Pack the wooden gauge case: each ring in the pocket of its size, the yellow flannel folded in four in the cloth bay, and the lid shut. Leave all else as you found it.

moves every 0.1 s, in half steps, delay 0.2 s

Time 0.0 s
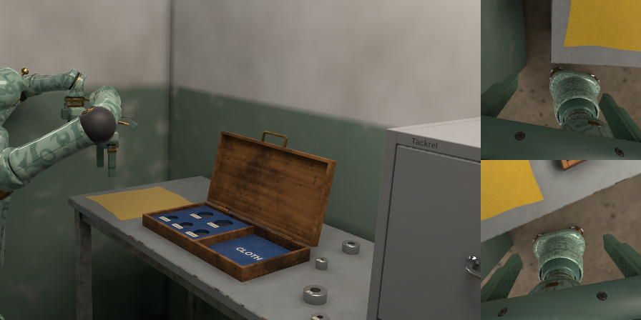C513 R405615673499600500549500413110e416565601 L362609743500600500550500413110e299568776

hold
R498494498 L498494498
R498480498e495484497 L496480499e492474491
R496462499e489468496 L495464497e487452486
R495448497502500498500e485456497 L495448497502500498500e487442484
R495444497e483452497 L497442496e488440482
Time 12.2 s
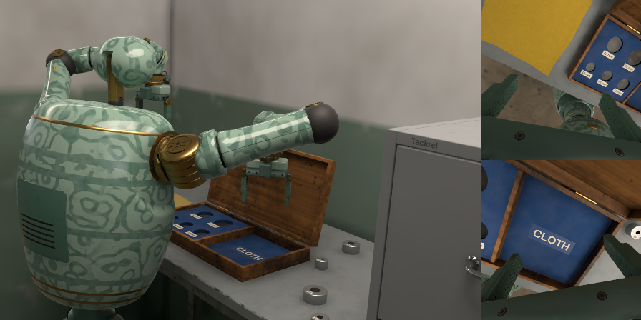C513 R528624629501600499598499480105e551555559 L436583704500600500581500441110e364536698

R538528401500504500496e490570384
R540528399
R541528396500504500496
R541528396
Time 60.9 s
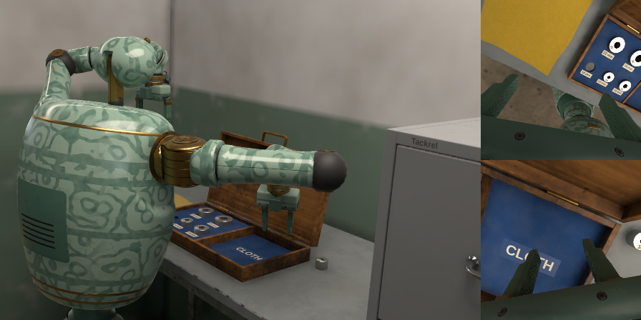C513 R538641623505598519596501473058e552575543 L436583704500600500581500441110e364536698

R588500447506500497500
R575498455505500495500
R555498467
R531498480502500498500
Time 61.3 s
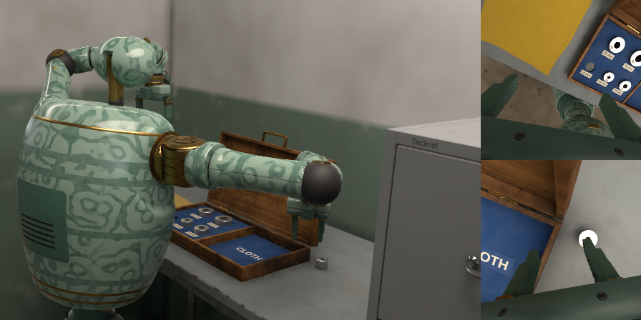C513 R558641612506597523596501473058e546577527 L436583704500600500581500441110e364536698

R513500491
hold
hold
hold
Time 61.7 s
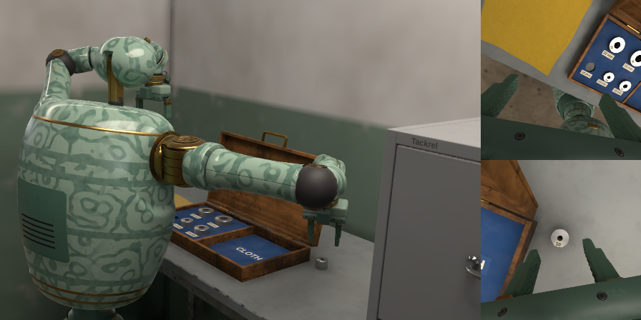C513 R566641607507597525596500473058e544578523 L436583704500600500581500441110e364536698

R499512504
R500528508
R500542510
R500548510502500502500
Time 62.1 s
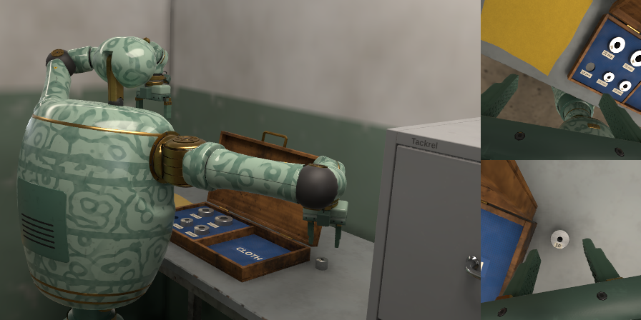C513 R566643607507597525596500473058e544578523 L436583704500600500581500441110e364536698

R500544508
R499536506
R499530504
R500524502
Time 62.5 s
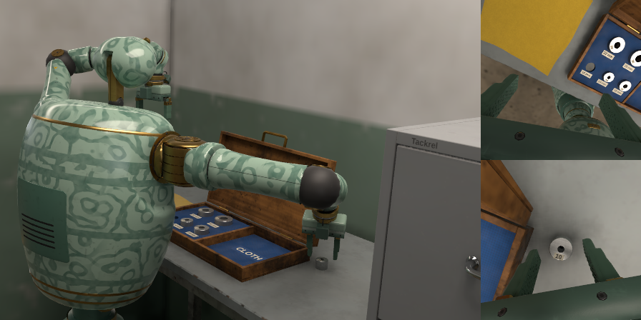C513 R566653610506596526596501473058e546579527 L436583704500600500581500441110e364536698

R500514500
hold
hold
R500498500500500500462
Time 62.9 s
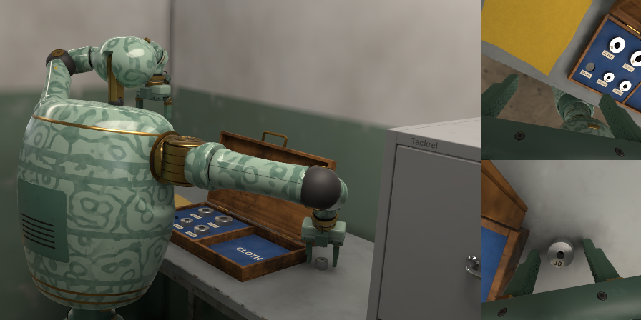C513 R566658610506596526596501473058e547580529 L436583704500600500581500441110e364536698

hold
hold
hold
hold
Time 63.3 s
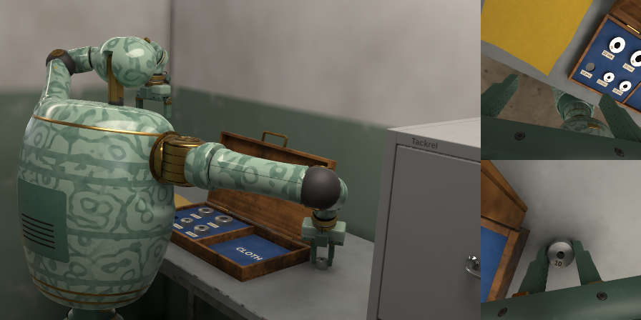C513 R566658610506596525596501473033e547580529 L436583704500600500581500441110e364536698

hold
R498478498
R495454495
R482438499
R465434511500496500500
R440450530498492500500
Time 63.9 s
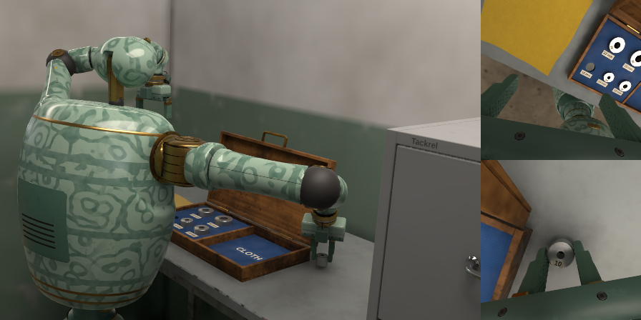C513 R566653610507596526596501473033e546579527 L436583704500600500581500441110e364536698

R418470548500488500500
R405482557500488500500e523492555
R403486559500488500500e525488567
R403486559500486500500e524486575
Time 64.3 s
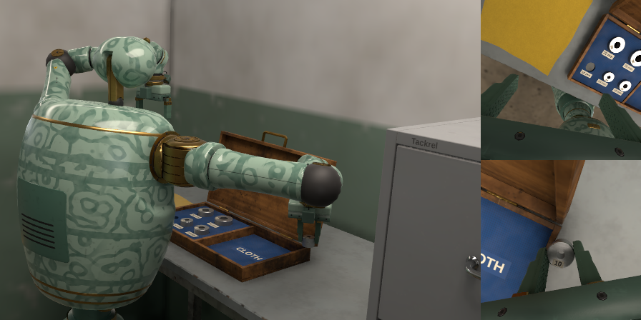C513 R554643616506596526598500478033e547578529 L436583704500600500581500441110e364536698

R401488557500486500500e522488583
R403488557500486500500e518490592
R403490559500486502500e513486599
R403490559500488502500
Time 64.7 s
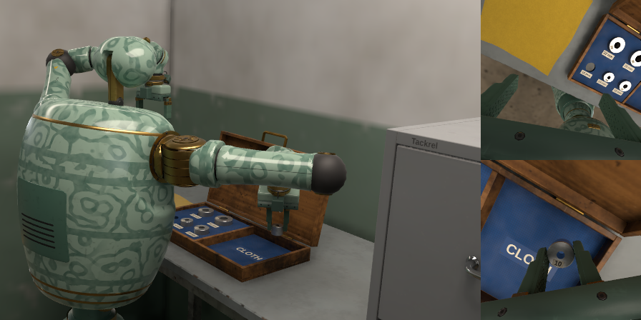C513 R533640628504597525599499487033e553575545 L436583704500600500581500441110e364536698

R405490559500488500500
R406492561
R406494561500496502500
R406494563
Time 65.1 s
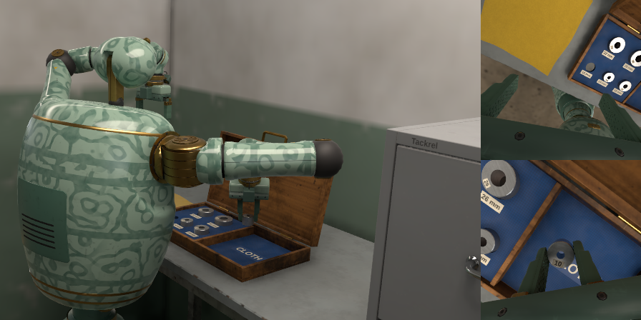C513 R513638641502597525600499497033e554572569 L436583704500600500581500441110e364536698

R406494565
R408496564
R408498564
R408498564
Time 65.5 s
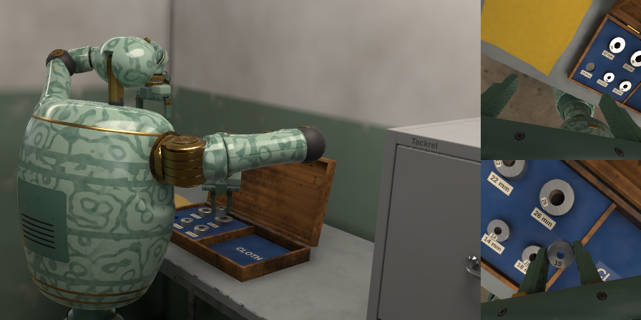C513 R490638657501597525600499499033e543569601 L436583704500600500581500441110e365536698

R409498566
R411500566
R414504561
R432518550
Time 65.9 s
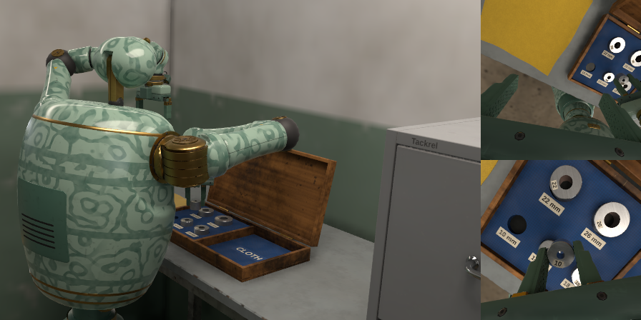C513 R472638669501597525600499498033e532568616 L436583704500600500581500441110e365536698

R454532535
R475540521
R491540508
R500526502
